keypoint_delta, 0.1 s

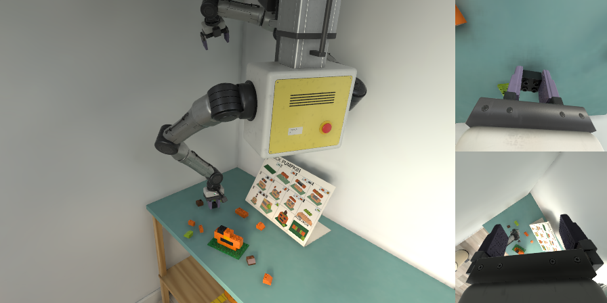R -51 141 1421, 12 85 52, 91 -30 28, 94. L -52 913 1223, 0 100 0, -93 0 -37, 31. Base. Camera 947, 1 44 90, 100 -2 0

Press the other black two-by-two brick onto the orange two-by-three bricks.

R500500500 L516468461529500509471500490 B500500500
